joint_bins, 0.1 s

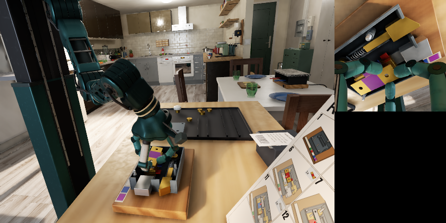R joints 37 37 71 33 -100 118, 497 -257 859, -15 0 -99, -81 -58 12, 27, tips 0 -24 136, 14 8 134, -23 13 135. Torso joints 664. Base. Camera 698 -647 1154, -32 89 -33, 95 32 -7

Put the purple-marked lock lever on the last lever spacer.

128 128 127 128 129 127 21 128 128 128 128 128 128 128 128 128 128 128 128 128
